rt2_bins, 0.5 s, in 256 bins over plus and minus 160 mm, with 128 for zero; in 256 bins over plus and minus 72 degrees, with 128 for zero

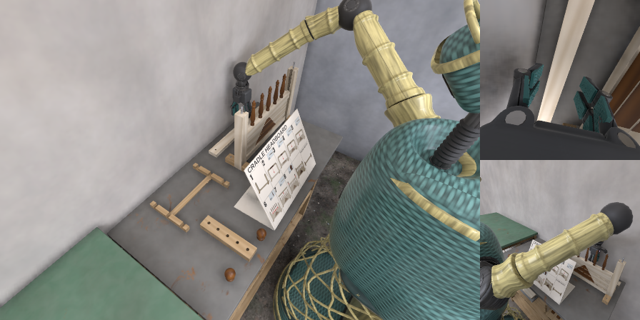R 823 -256 107, 0 0 -100, -100 -7 0, 68. Base. Camera 163 591 919, 42 -53 -74, -78 -63 2

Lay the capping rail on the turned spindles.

0 128 128 116 128 128 128 100 128 128 128
